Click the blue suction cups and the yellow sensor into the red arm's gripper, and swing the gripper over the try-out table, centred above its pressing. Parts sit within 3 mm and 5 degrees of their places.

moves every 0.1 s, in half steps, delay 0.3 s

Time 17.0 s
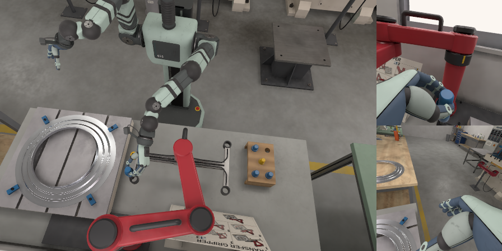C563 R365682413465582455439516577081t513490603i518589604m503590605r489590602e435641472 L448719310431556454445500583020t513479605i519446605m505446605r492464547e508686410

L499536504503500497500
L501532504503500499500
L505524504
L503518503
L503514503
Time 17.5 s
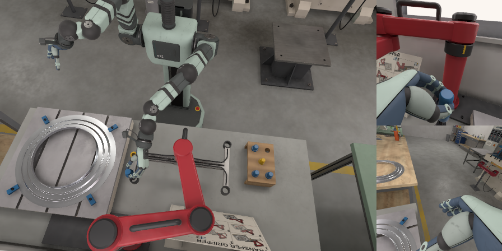C563 R364682413465582455439516577081t513490603i518589604m503590605r489590602e435641472 L447728310433560457445499584020t513479605i520445606m506446605r492463546e505691409

L503514505
L503514503
L503508503
L503502505
hold
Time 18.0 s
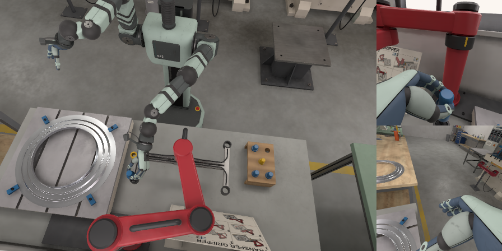C563 R364682413465582455439516577081t513490603i518589604m503590605r489590602e435641472 L447733310433560457445498583020t513479605i520445606m506446605r492463546e505694408

hold
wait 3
L503496505
hold
hold
hold
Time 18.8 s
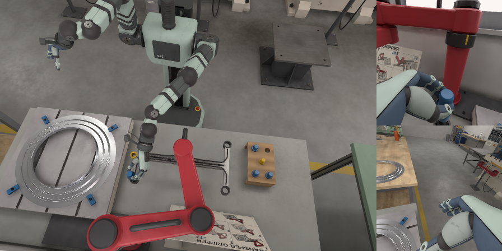C563 R364682413465582455439516577081t513490603i518589604m503590605r489590602e435641472 L447734310433561457445498584020t513479605i520445606m506446605r492463546e505693408

L503514503
L503532503
L503544503498500499500
L503546503
L503546505
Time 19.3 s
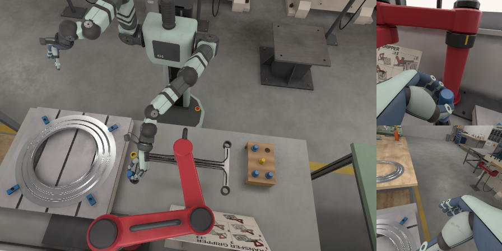C563 R364682413465582455439516577081t513490603i518589604m503590605r489590602e435641472 L447736310433561457445498583020t513479605i520445606m506446605r492463546e505695408

L503540505
L503532503
L503528503
L503526503
L505534504
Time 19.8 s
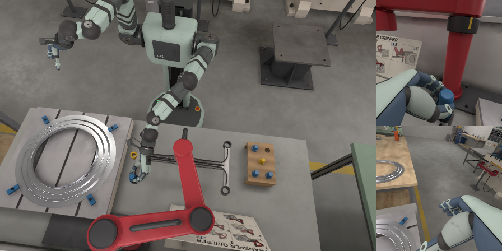C563 R364682413465582455439516577081t513490603i518589604m503590605r489590602e435641472 L447748310433560457445499584021t513479605i520445606m506446605r492463546e505701407

L503544503
L503548503
L503534503
L504518501
L502504501507500498500
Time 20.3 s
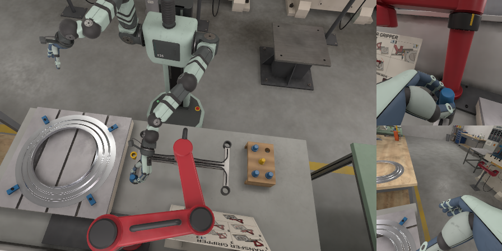C563 R365681414465582455439516577081t513490603i518589604m503590605r489590602e435641471 L447750310432558455445501583020t515479605i520446606m507447603r492463546e505704406

L504494501
L503492503
hold
hold
Lt500494499i500503500m500502500
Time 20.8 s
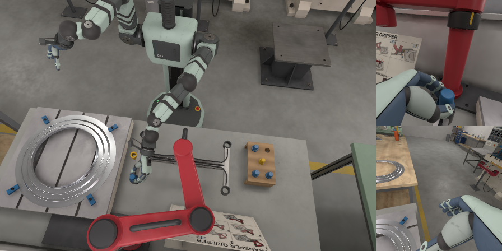C563 R364682413465582455439516577081t513490603i518589604m503590605r489590602e435641472 L447749310433560457445499584021t514480605i520446606m506447604r492463546e505702407

L504492501t501500500i500501500m500501500
Lt500501500i500499500m500499500
L505488504
L512476510t501500500i500498500m500498500
L519466521i500498500m500498500e535466494
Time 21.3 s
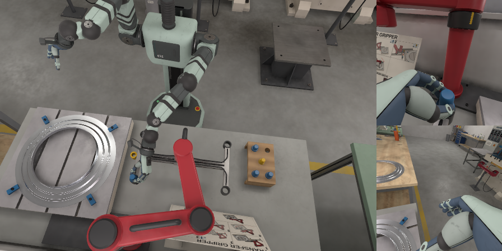C563 R364682413465582455439516577081t513490603i518589604m503590605r489590602e435641472 L447749310433560456445499583022t513481605i520446606m506447604r492463546e505702407

L530462545500498500500t501504500i500495500m500495500e556442496
L534464571500496500500t500507500i500490500m500491501r500501504
L535474590500496500500t499509500i500488500m500488501r500503505
L531486602500496500500i500490500m500489501r500501505
L532492604500494500500r500501505
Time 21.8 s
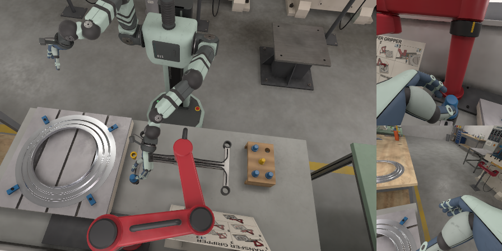C563 R364682413465582455439516577081t513490603i518589604m503590605r489590602e435641472 L451741316433560455444500583028t514483605i520442606m506443604r492463546e516688406

L533494603502494501500r500501504
L540498599502494501500
L552498594500492500500
L563498587500492500500r500500501
L571500581500492500500
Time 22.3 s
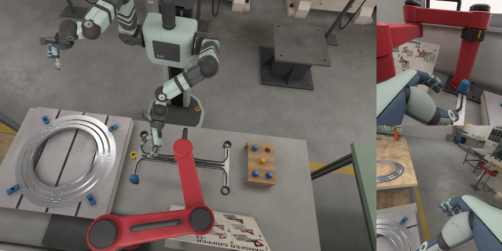C563 R364682413465582455439516577081t513490603i518589604m503590605r489590602e435641472 L462738345436559452440499580048t513491605i520431606m506431605r492466554e529675411

L578502573500492500500
L582502566500492500500e523462528
L590502553500492500500e519450540
L599502539500490500500e535462534
L604502522500488500500e569488522
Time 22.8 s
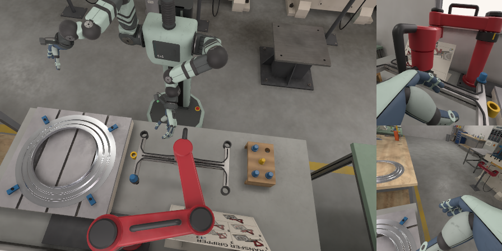C563 R365682413465582455439516577081t513490603i518589604m503590605r489590602e435641472 L479737364438558447435500576048t513491605i520431606m506430605r492466555e537666417

L607502506500488500500
L608502496500490500500
L607502492500490500500
L605500491500490500500e648566544
L605500493500488500500e649588559
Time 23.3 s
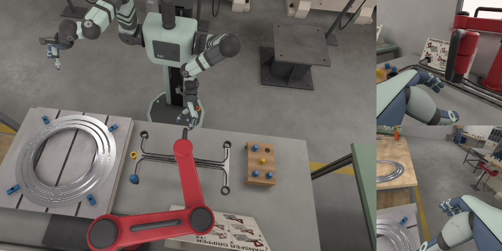C563 R365682413465582455439516577081t513490603i518589604m503590605r489590602e435641472 L507737370443558442428500570048t513491605i520431606m506430605r492466555e557663425

L606502496498488499500
L606506497498488499500
L601508500500490500500
L596512503500490500500
L593514504500490500500e536678578
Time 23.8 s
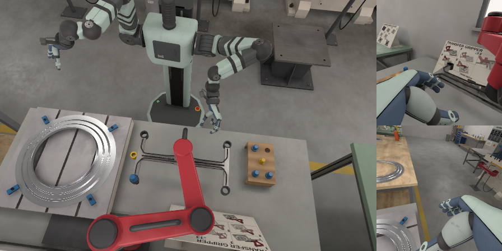C563 R365681413465582455439516577081t513490603i518589604m503590605r489590602e435642472 L535738367449557436422500562048t513491605i520431606m506430605r492466555e595687443

L597516505500488500500e512652577
L605518508500486500500e496620579
L605518508498486499500
L603524507498488499500
L597534505498490499500
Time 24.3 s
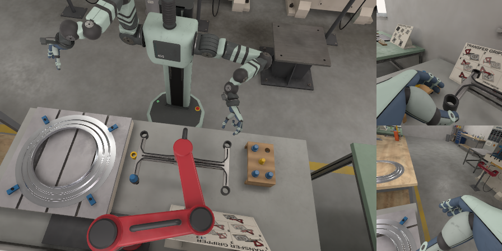C563 R365681413465582455439516577081t513490603i518589604m503590605r489590602e434641471 L565742367456557430415499553048t513491605i520431606m506430605r492466555e604729465

L592546502498492499500
L584558501498494499500
L573566500501496498500e476542530
L561568498501496498500e478534518
L544558499
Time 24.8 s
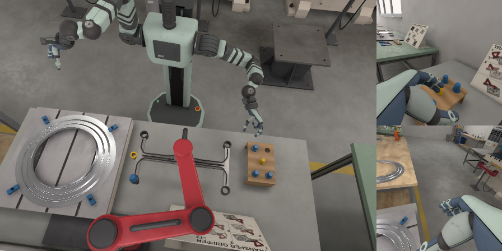C563 R365681413465582455439516577081t513490603i518589604m503590605r489590602e435641471 L589751367462556426411499546048t513491605i520431606m506430605r492466555e597747480

L527542500e497504510
L512522502e503496505
hold
L499498502
hold
